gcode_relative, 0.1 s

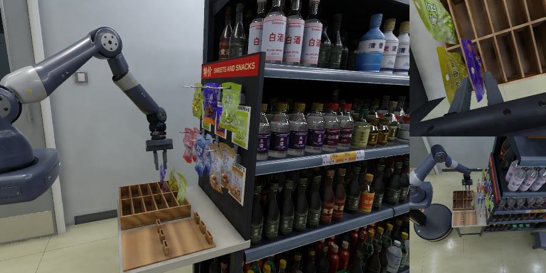R 538 144 856, 2 -28 -96, -100 -1 -2, 24. Camera 370 -758 1203, 37 90 -22, 93 -37 3

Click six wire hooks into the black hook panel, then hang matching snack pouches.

G91 G1 X-0.6 Y-2.2 Z-7.5
